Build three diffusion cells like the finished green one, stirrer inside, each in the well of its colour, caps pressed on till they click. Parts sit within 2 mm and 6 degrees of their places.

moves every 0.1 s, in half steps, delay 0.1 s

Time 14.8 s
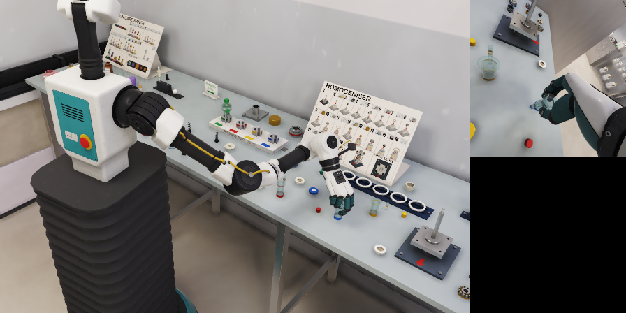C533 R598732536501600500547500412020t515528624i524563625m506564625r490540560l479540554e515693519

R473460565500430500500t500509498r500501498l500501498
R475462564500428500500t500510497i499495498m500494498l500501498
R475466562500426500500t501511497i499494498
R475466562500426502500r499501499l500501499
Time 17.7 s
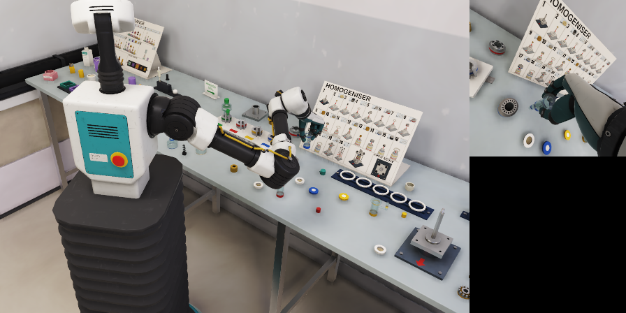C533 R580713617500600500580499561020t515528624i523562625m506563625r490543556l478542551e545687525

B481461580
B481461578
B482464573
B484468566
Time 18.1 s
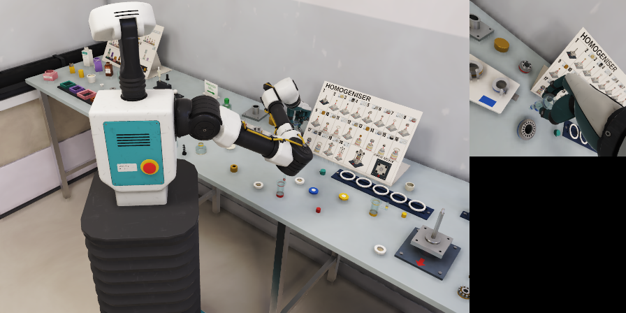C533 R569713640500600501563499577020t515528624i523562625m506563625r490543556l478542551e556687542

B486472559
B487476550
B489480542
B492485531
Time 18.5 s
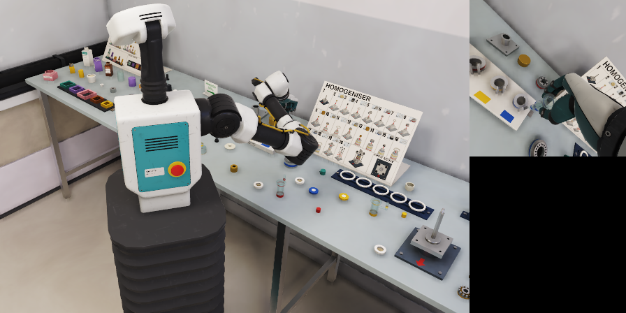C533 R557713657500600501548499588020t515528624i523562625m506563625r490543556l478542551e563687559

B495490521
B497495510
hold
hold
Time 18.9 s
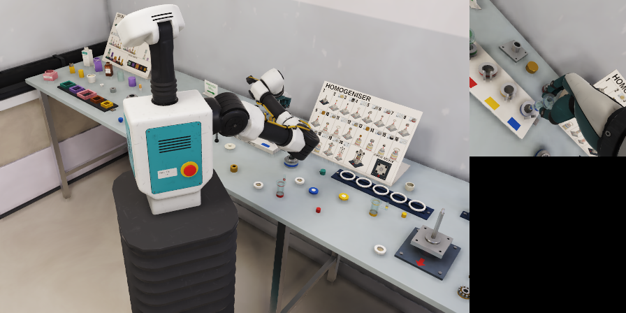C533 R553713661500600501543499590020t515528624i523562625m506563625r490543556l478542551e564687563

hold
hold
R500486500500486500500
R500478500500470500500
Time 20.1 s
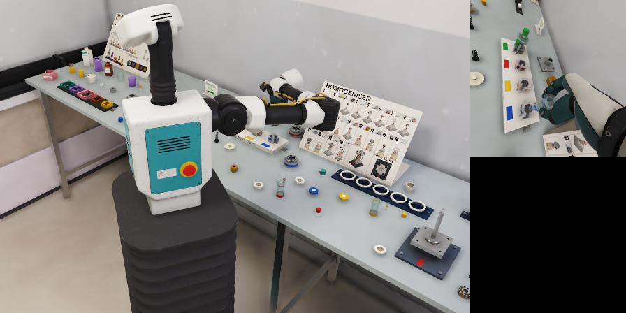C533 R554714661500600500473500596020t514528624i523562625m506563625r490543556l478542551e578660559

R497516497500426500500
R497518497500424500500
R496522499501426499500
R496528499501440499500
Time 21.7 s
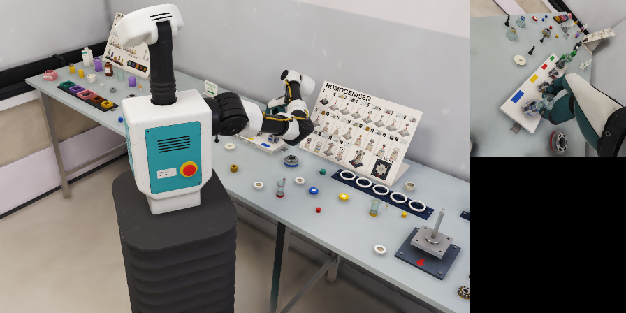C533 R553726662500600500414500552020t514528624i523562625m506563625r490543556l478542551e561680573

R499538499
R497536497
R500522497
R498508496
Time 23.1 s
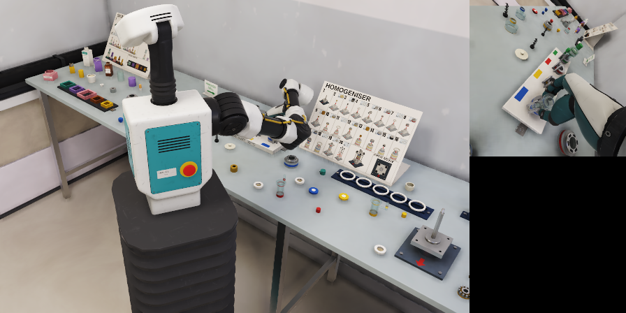C533 R553735662499600500416500554030t515523625i523568625m507568626r490543556l478542551e558684573

R498490496i500507500m500507500r500498504l501497504
R497472497r500498506l501498504
R491448498r500499505l500499504
R466426502l500500503
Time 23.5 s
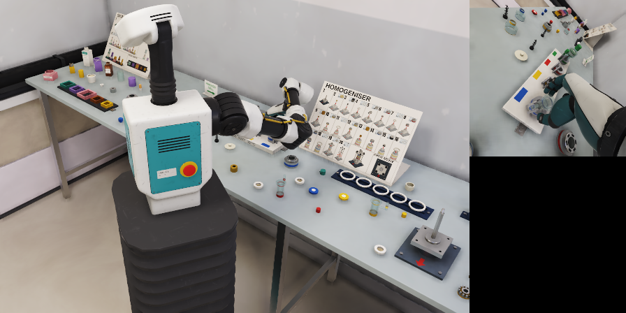C533 R553732662499600500416499554048t515515624i523578626m507578626r490540563l479539557e559683573

R432422504500498500500r500500502
R387444506500496500500r500500501
R359474505500494500500
R343500498500492500500
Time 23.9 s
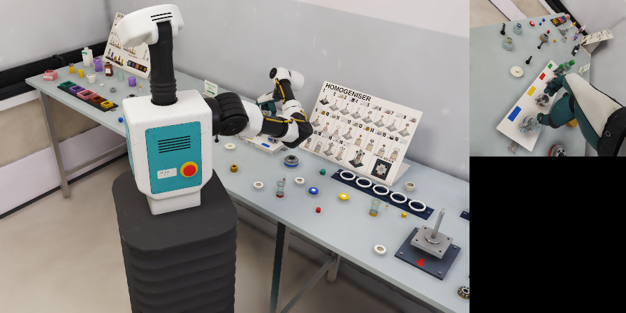C533 R539720663500600500415500553048t515515624i523578626m507578626r490540566l478539559e560682573

R341506491500492500500
R343508480500492500500
R344508470500492500500
R346508458500492500500
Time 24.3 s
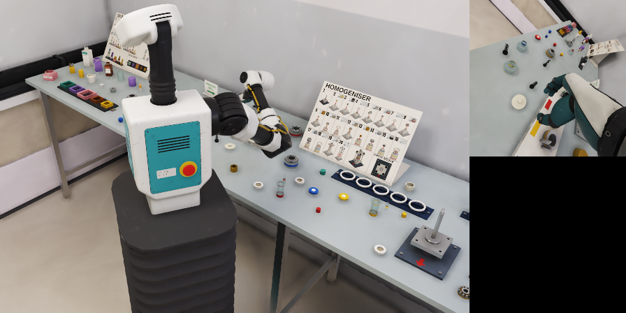C533 R509722661500600500412500548048t515515624i523578626m507578626r490540566l478539559e544695576

R349508450500492500500
R352508440500492500500
R356510432500494500500
R367512429500494500500
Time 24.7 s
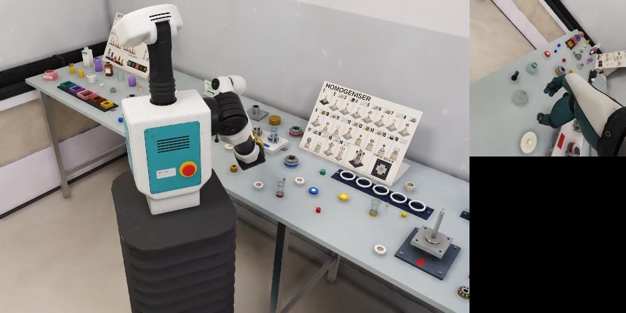C533 R481724652500600500410500544048t515515624i523578626m507578626r490540566l478539559e523708574

R386514432
R415520445
R444524460500498500500
R473518479
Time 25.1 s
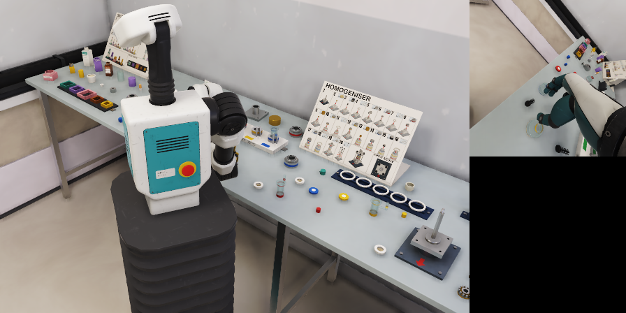C533 R460728640500600500409500542048t515515624i523578626m507578626r490540566l478539559e497717564

hold
hold
hold
hold
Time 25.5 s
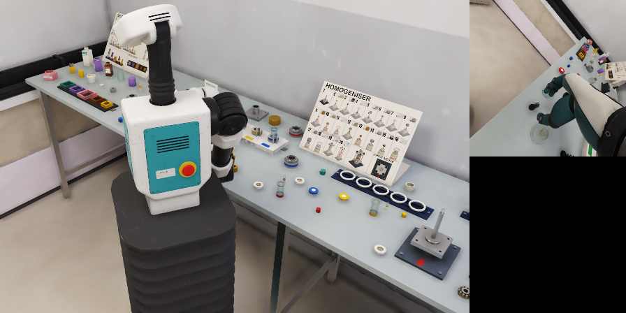C533 R459730639500600500409500541048t515515624i523578626m507578626r490540566l478539559e496717563

R497506497t500512500i500489500m500488500
R497516497t500507499i500496499m499496499
R497524497t500503500i500496500m500496500
R498524496t500503500i500495500m500495500
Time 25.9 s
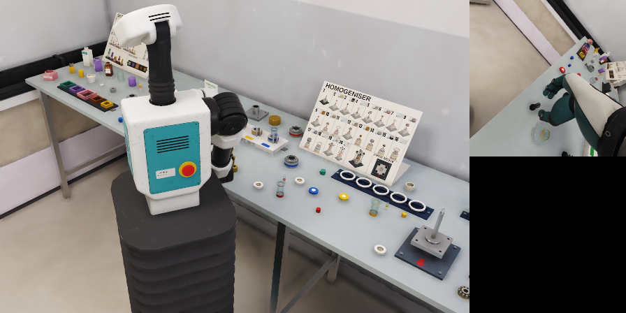C533 R459732639500600500409500541034t515523624i523571625m506572625r490540566l478539559e496718562

R498524496t500503500i500496500m500495500
R498524496t500504500i500496500m500496500
R497522497t500505499i500497499m500497499
R497518497t501514496i499492498m500493497r500500498l501500498
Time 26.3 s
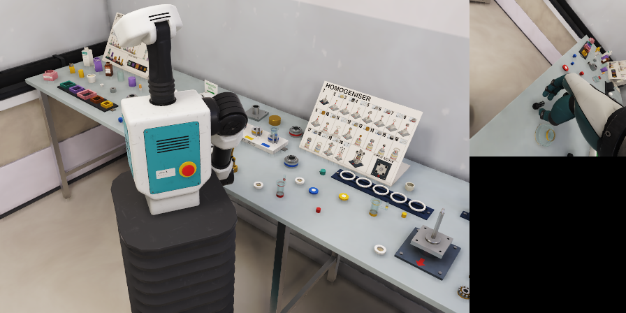C533 R459738639500600500409500541025t515526624i523567625m507566625r490540566l478539559e496719560

R499512499t500503500i500499500m500498500r500500501l501500500
Rt500506499i500497500m500497499r500500498l500500499
Rt499493502i501504501m500504501r500500501l500500501
Rm500503501l500500501
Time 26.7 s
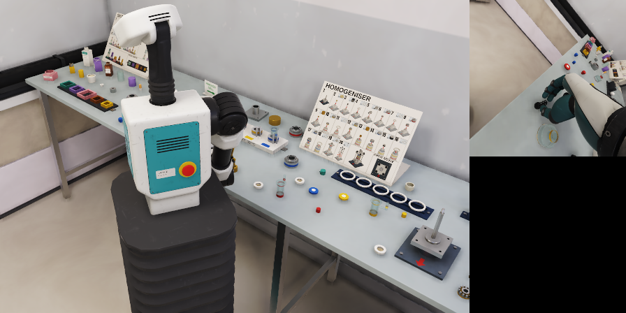C533 R459740639500600500409500541015t515533623i523563625m507563624r490540565l479539558e496719559

hold
Rt500504501i500496501m500496501
Ri500496500
Rt500506500i500494500m500495500
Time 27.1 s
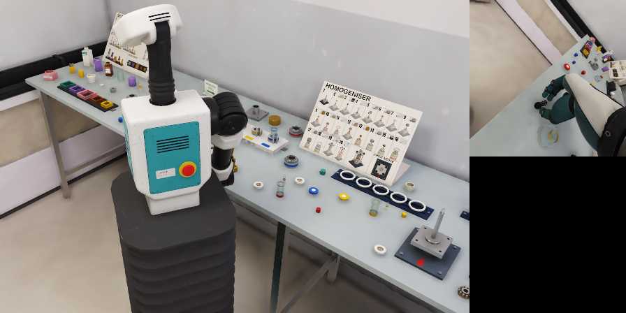C533 R459740639500600500409500541019t515530625i524564626m507564626r490540566l479539559e496719559

Rt500506500i500494500m500494500
Rt500506500i500495500m500494500
Rt500505500i500494500m500494500
Rt500501500i500493500m500494500
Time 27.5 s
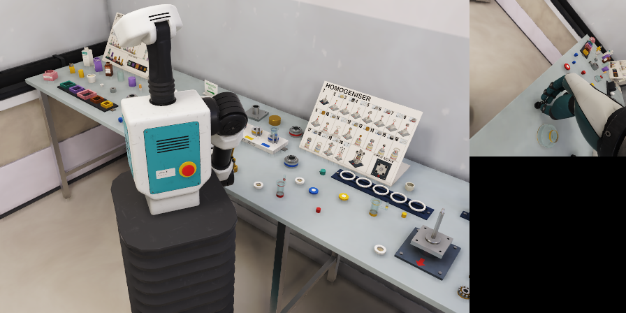C533 R459740639500600500409500541006t515536625i524558626m507557626r490540566l479539559e496719559

Rt501505498i499497499m500498499
Rt501507497r500500498l500500498
Rm499499498r500500497
R500484497l501500497
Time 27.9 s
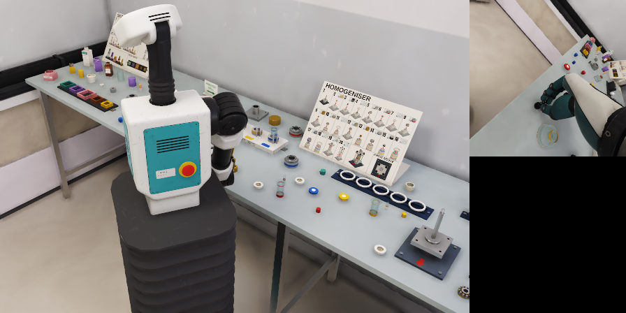C533 R459740639500600500409500541005t515537624i524557626m507556626r490540565l479539558e496719559

R501458499t500505499r500500497l501501498
R519430503
R546410509
R585414520
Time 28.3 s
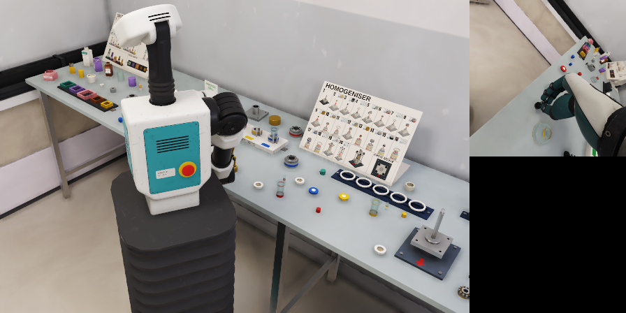C533 R461732639500600500409500541005t515537624i524557626m506556625r490540562l479540556e497718561

R619434526
R640456532
R648468533
R648472533
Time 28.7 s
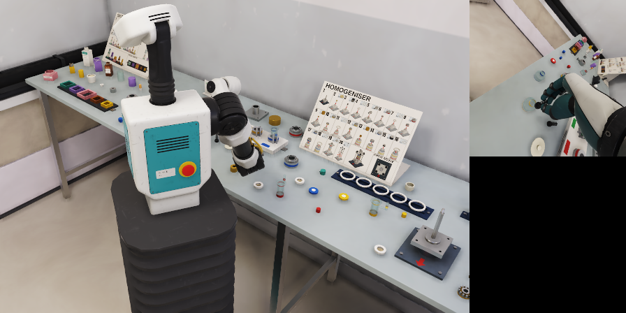C533 R483720645500600500409500541004t515537625i524557626m506556626r490540561l479540556e522711570

R648476533
R648474533
R648474536
R648474536
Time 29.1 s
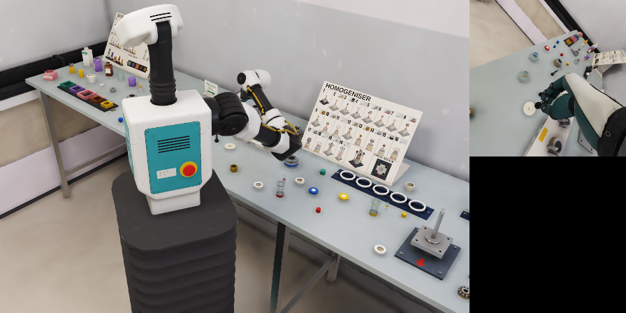C533 R511716651500600500409500541004t515537625i524557626m506556626r490540561l479540556e552694571

R648476536
R642478534
R632482530
R610492524
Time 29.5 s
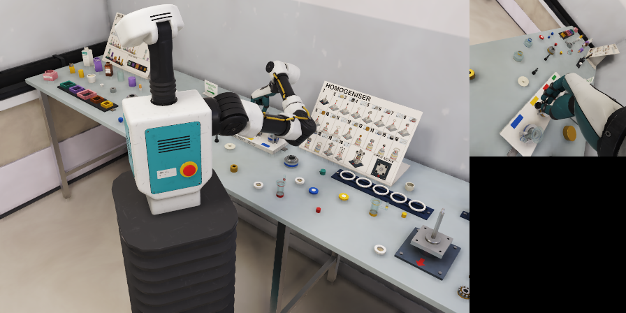C533 R539712658499600500409499541004t515537625i524557626m506556625r490540561l479540556e562679572

R577506516
R544512508
hold
R503500497
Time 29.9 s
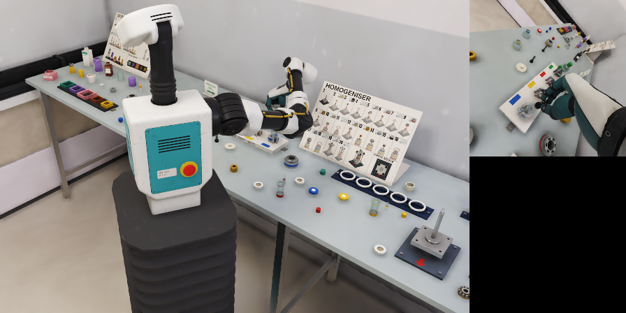C533 R554714662499600500409499541004t515537625i524557626m506556625r490540561l479540556e560676577

hold
hold
hold
hold
R497506497
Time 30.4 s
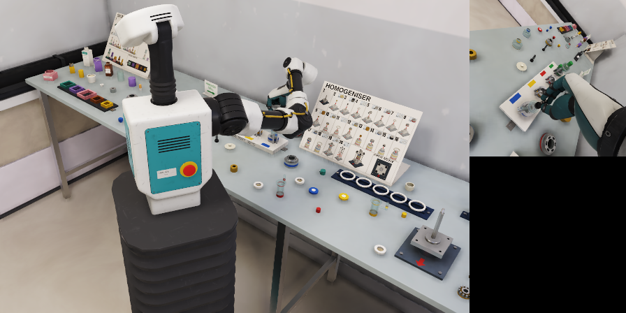C533 R554714662500600500409500541004t515537625i524557626m506556625r490540561l479540556e559676578

R496518496
R496530496
R498536496
R498538496
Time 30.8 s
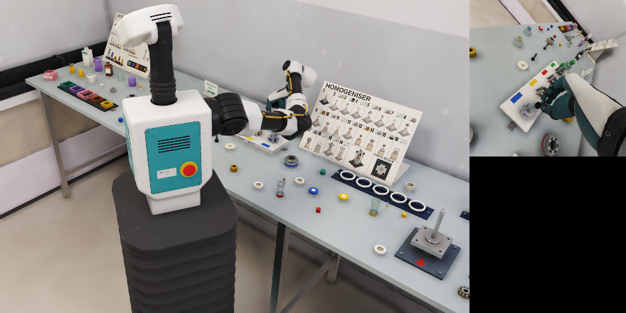C533 R553718662500600500409500541004t515537625i524557626m506556625r490540561l479540556e559677577

R498538496
R497532497
R497524497
R497512497
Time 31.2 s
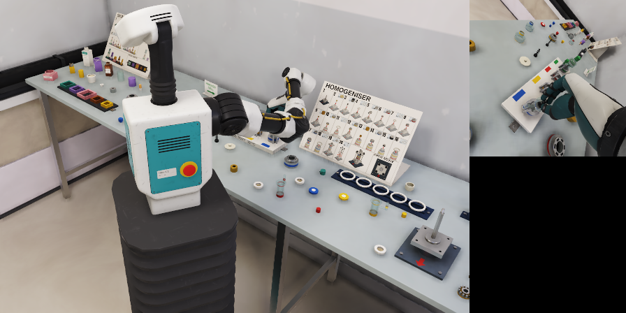C533 R553725662500600500409500541004t515537625i524557626m506556625r490540561l479540556e557680577

R498502496
Ri499496498r500501499l500500499
hold
hold
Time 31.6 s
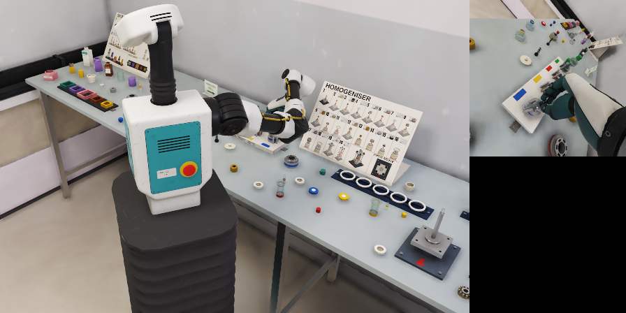C533 R553727662500600500409500541004t514537625i524557625m506556625r490541561l479540555e557681577

Rt500502500i500499500m500499500
Rt501500500i500500501m500500501r500499501l500500501
R498494496t500498500i500502500m500502500
R498490496t500496500i500504500m500504500
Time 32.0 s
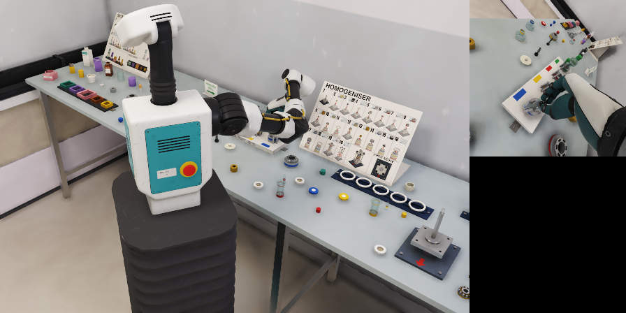C533 R553727662500600500409500541007t515536625i524558626m506557626r490540561l478540556e557681577

R499472499500506500500t500490499i500510499m500511499r500500501
R497450497500510500500t500480499i499516499m500517499r500500502l500500502
R497432497500516500500i500517500m500517500l501499503
R498428496500518500500t500489500r500500502
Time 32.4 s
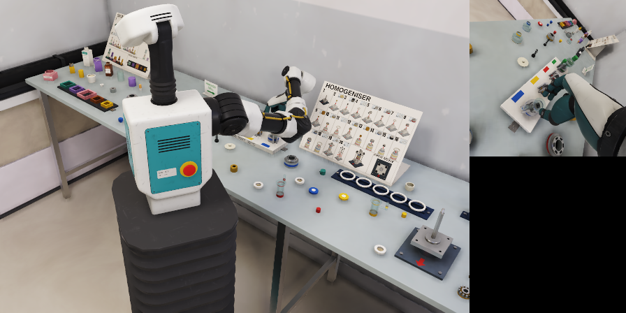C533 R553721662500600500411500545034t515522624i523570625m506571625r490540563l478540557e559679576

R498450496500514500500r500500502l500500501
R498476496i500501500r500500502l500500501
hold
hold
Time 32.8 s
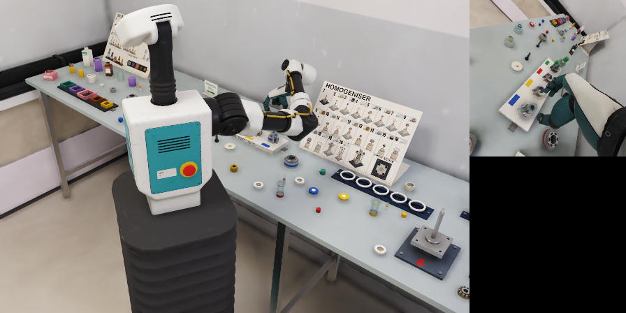C533 R553714662500600500414500552048t514515624i524578625m506578626r490540566l479539559e563675574

hold
B499500497
B498500489
B495500476
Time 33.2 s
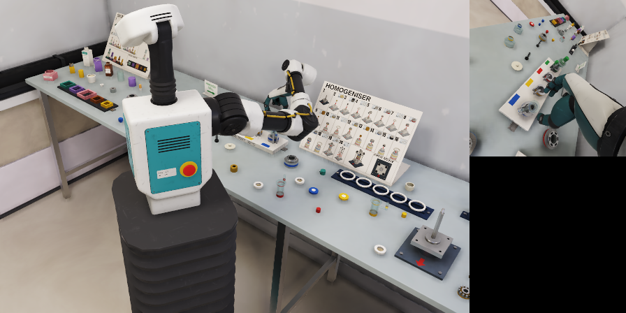C533 R555714660500600500415500553048t514515624i524578625m506578626r490540566l479539559e564675572

B493500463
B490500451
B488500441
B486500433
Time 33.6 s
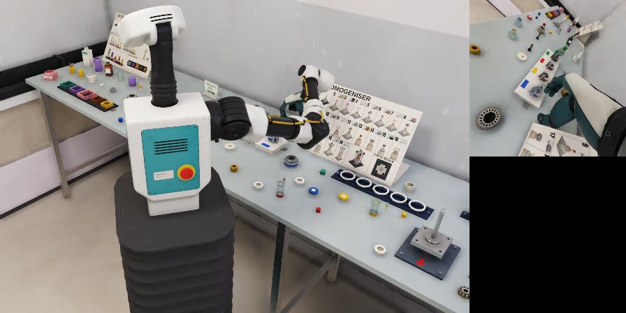C533 R572714647500600500421500561048t514515624i524578625m506578626r490540566l479539559e570675560

B485500425
B484501420
B483501419
B483501419
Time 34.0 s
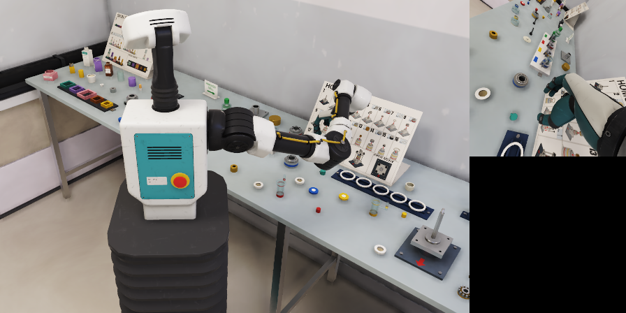C533 R602714614500600500436500577048t514515624i524578625m506578626r490540566l479539559e581675532

B484500421
B485500425
B486500432
B488501441
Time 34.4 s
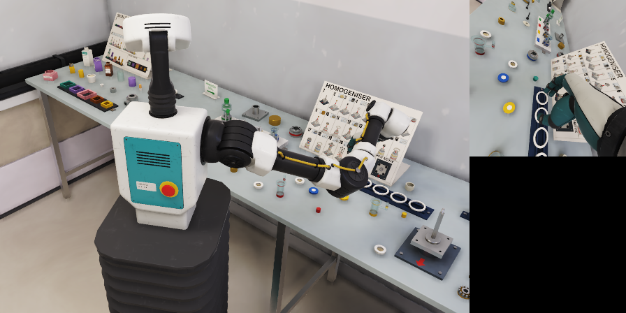C533 R624714574500600500454500589048t514515624i524578625m506578626r490540566l479539559e585675498

B490501451
B493500463
B495500475
hold
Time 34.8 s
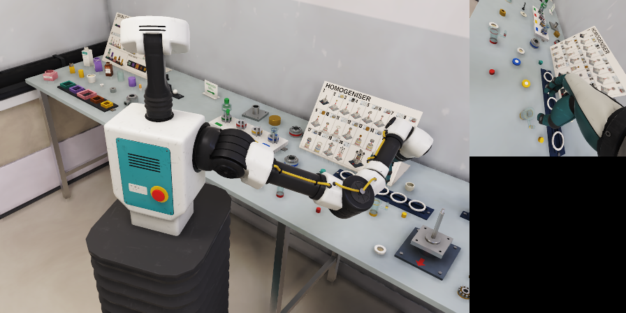C533 R632713549500600500466500594048t514515624i524578625m506578626r490540566l479539559e584675476

hold
hold
R508504500500504500500 B500500500
R518512499500510500500
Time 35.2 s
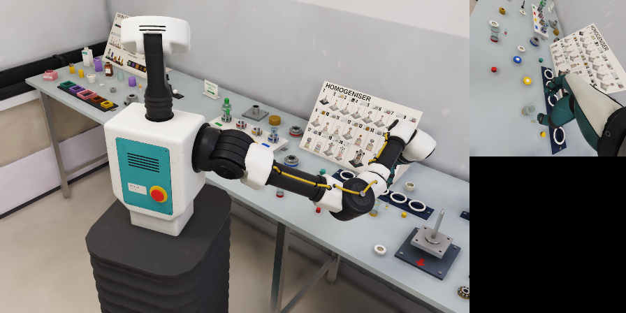C533 R633714547500600500468500595048t514515624i524578625m506578626r490540566l479539559e584675473

R528522497500516500500
R528528499500520500500
R522530499500516498500
R510528500
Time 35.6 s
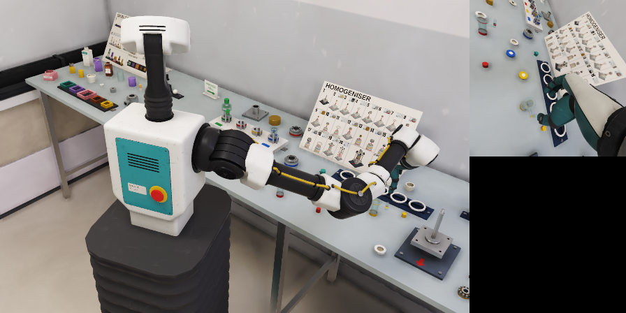C533 R638719547499600500478500597048t514515624i524578625m506578626r490540566l479539559e583677476

R502516498
hold
hold
hold
hold
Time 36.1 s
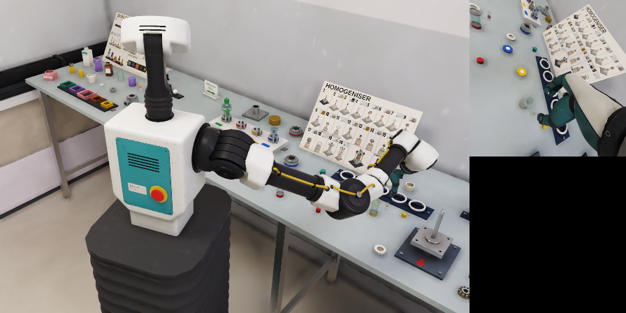C533 R639722547500600500479500598048t514515624i524578625m506578626r490540566l479539559e582678477

hold
R496494498
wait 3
R488506498
R478520499
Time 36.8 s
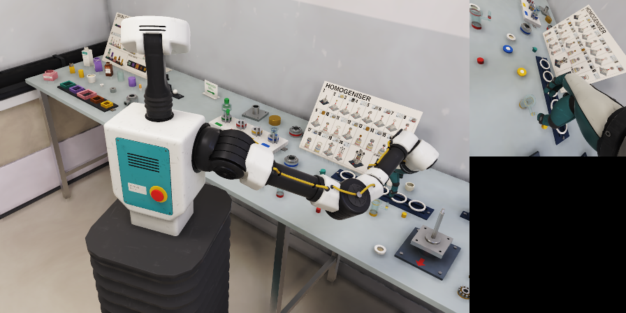C533 R639722547500600500479500598048t514515624i524578625m506578626r490540566l479539559e582678477

R468540501
R466552501
R474562501
R484564499
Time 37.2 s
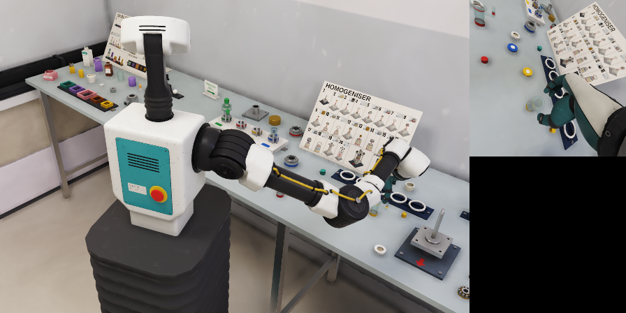C533 R634730547500600500479500598048t514515624i524578625m506578626r490540566l479539559e581681473

R494552500
R496536498
R498516500
hold
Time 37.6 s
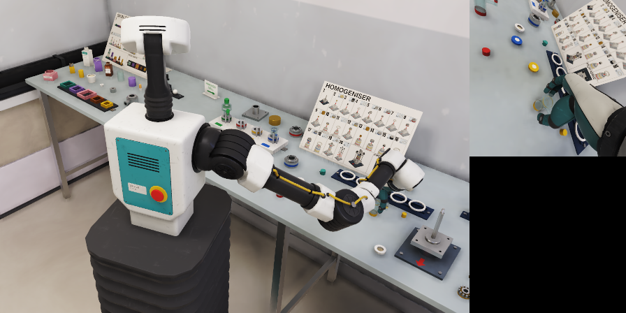C533 R633740547500600500479500598048t514515624i524578625m506578626r490540566l479539559e579686474

hold
hold
Rt501506500i500495500m500494500
hold
Rt500505500i500495500m500494500
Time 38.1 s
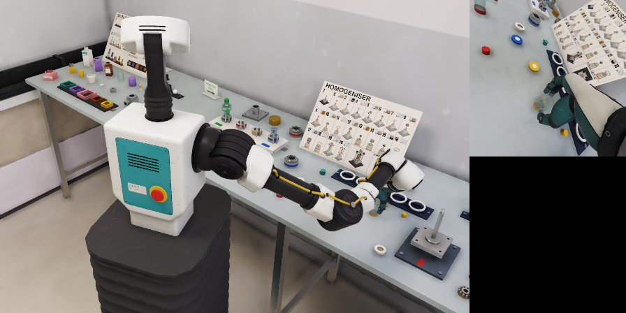C533 R633740547500600500479500598043t515518624i524576625m506575626r490540566l479539559e578686475

Rt500504500i500495500m500494500
Rt500504500i500495500m500494500
Rt500504500i500495500m500494500
Rt500504500i500495500m500494500
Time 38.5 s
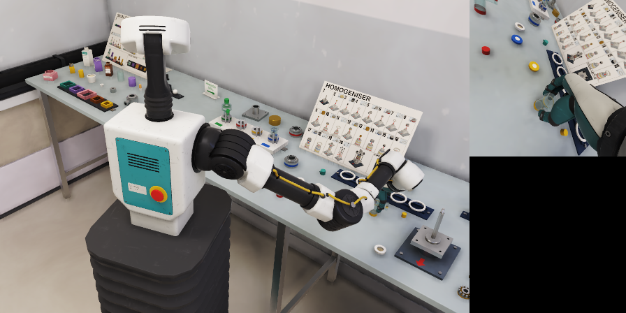C533 R633740547500600500479500598029t515524624i524569625m506567626r490540566l479539559e578686475

Rt500504500i500495500m500494500
Rt500504500i500495500m500494500
Rt500502500i500495500m500499499
Rt499500500i500494500
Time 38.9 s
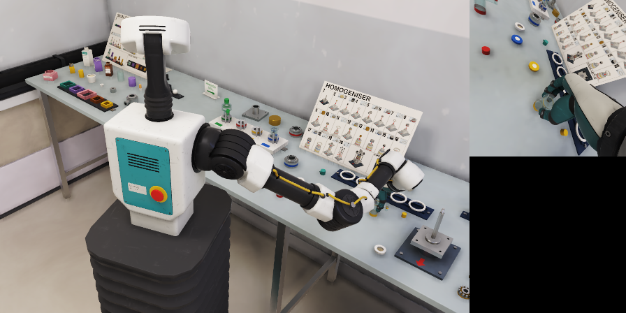C533 R633740547500600500479500598022t515526625i524563626m506562626r490540566l479539559e578686475

Rt500503499i500499499m500497498
Rt500508498i499498499m500494499r500500499l500500499
Rt501512498i499498499m500494499r500500497l501500497
R496494500t501510498i499496499
